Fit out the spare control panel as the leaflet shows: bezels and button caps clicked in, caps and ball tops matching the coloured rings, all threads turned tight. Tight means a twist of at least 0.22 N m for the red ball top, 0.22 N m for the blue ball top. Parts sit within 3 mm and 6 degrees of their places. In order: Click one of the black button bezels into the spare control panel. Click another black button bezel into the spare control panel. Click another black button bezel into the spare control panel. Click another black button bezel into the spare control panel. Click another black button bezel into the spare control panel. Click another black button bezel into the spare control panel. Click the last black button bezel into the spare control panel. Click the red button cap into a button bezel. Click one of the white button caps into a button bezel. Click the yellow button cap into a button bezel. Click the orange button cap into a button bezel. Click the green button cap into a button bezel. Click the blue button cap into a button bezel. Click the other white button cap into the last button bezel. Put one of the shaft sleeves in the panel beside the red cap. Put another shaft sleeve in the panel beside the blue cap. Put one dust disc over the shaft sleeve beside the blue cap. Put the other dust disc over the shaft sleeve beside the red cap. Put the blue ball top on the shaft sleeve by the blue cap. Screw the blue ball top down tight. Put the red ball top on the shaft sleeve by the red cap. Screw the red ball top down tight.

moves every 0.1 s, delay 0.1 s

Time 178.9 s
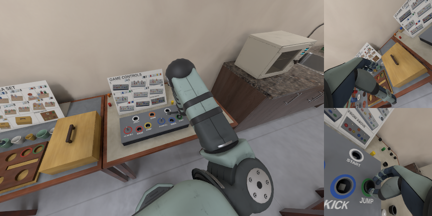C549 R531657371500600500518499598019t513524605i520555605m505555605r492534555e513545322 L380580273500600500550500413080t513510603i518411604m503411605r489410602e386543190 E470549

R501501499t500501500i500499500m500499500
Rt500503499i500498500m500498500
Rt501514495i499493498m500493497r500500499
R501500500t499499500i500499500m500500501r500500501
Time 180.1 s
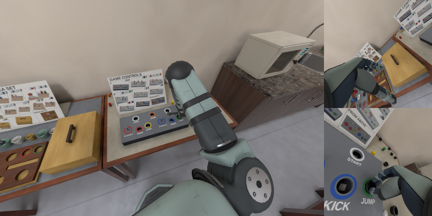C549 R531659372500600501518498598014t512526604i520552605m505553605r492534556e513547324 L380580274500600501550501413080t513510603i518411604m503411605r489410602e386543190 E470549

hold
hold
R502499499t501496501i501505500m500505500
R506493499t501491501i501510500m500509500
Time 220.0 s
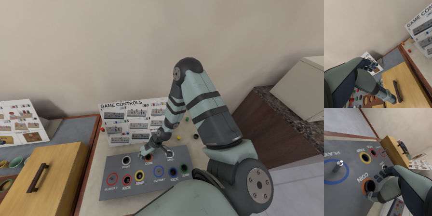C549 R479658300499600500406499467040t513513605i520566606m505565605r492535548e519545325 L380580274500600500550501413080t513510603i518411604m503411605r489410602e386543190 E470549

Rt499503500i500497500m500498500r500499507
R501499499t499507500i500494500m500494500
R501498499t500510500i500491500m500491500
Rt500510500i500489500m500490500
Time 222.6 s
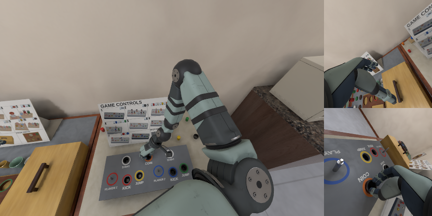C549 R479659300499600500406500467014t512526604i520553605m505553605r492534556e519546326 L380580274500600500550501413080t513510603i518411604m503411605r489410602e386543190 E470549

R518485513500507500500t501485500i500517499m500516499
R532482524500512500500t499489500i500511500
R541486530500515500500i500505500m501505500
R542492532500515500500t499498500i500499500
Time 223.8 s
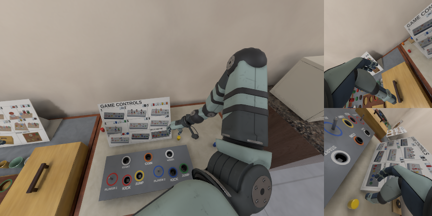C549 R523653336500600500403500523045t513510605i520568605m505568605r492534556e563539324 L380580274500600500550501413080t513510603i518411604m503411605r489410602e386543190 E470549

R540503535501516499500
R540504534500516499500
R539505535500515500500
R539505535500515500500
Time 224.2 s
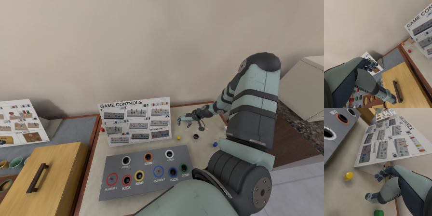C549 R538654349500600500409500542045t513510605i520568605m505568605r492534556e569541322 L380580274500600500550500413080t513510603i518411604m503411605r489410602e386543190 E470549

R539506534501515500500
R539506535501515500500
R539508535500515499500
R539509536500516499500
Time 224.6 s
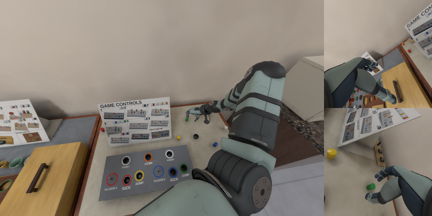C549 R556657366500600500422500563045t513510605i520568605m505568605r492534556e578549322 L380580274500600500550500413080t513510603i518411604m503411605r489410602e386543190 E470549

R537510535501516500500e516525499
R536511534501515500500e514528500
R535513533501514500500e511531501
R531516530501513500500
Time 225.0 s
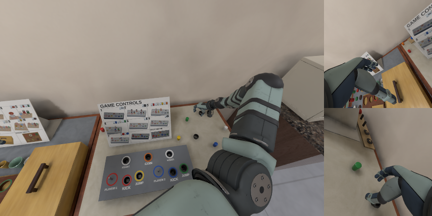C549 R572662381500600500438500578045t513510605i520568605m505568605r492534556e583560322 L380580274500600500550500413080t513510603i518411604m503411605r489410602e386543190 E470549

R523517522500511499500
R513516513500508499500
R505509505501505500500
hold
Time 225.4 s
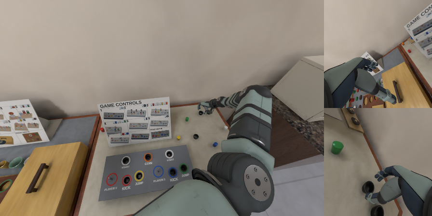C549 R581669389501600499450501587045t513510605i520568605m505568605r492534556e584570322 L380580274500600500550500413080t513510603i518411604m503411605r489410602e385543189 E470549

hold
hold
hold
hold
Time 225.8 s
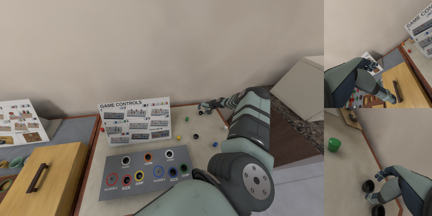C549 R581669389500600500451500587045t513510605i520568605m505568605r492534556e584570323 L380580274500600500550500413080t513510603i518411604m503411605r489410602e386543189 E470549

R499499499
R498499498
hold
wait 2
R500503499t500503500i500497500m500497500
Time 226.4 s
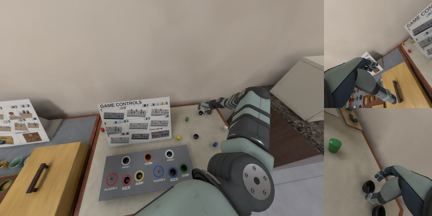C549 R580669389500600500451500587045t513510605i520568605m505568605r492534556e584570323 L380580274500600500550500413080t513510603i518411604m503411605r489410602e386543190 E470549

R500508498t500505500i500495500m500495500
R500509498i500495500
R500507499t500505500i500495500m500495500
Rt500504500i500495500m500495500
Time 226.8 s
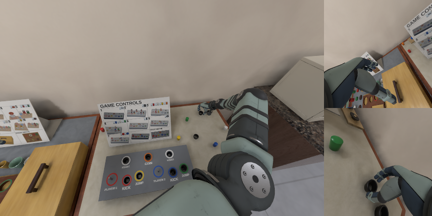C549 R580672389500600500451500587036t513515605i520563605m505564605r492534556e583573323 L380580274500600500550500413080t513510603i518411604m503411605r489410602e386543189 E470549

R500501499t500504500i500495500m500495500
Rt500499500i500495500m500495500
Rt500505499i500499500m500499500
Rt501513497i500496499m500496498r500500498
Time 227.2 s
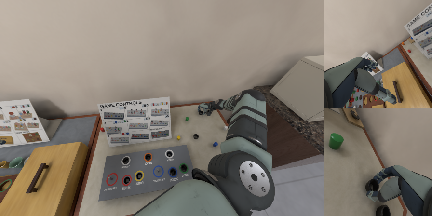C549 R581673389500600500451500587031t513516605i520560605m505560605r492534556e583574323 L380580274500600500550500413080t513510603i518411604m503411605r489410602e386543190 E470549

Rt502522494i499493498m500494497
Ri499492498m499492497r500500497
Rt502520495i499490498m499490497
R499497498500499500500r500500498
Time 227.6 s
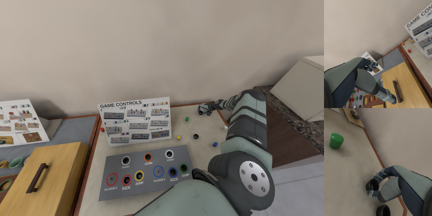C549 R581673389500600500451500587029t513519604i520560605m505560605r492534553e583574323 L380580274500600500550500413080t513510603i518411604m503411605r489410602e386543190 E470549

R496489495500497500500r500500498
R491481490500493500500r500500498
R480477479500488500500
R469477468500483500500t501519495r500500498
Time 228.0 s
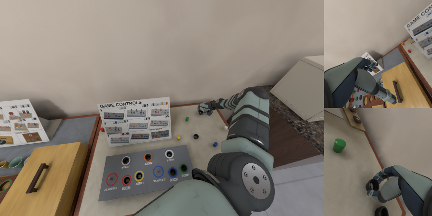C549 R578668386500600500445500583028t513519604i520559605m505560605r492534551e584566322 L380580273500600500550500413080t513510603i518411604m503411605r489410602e385543189 E470549

R463479462500481500500
R462483460500481500500
R462486459500481500500r500501498
R462488460500481500500
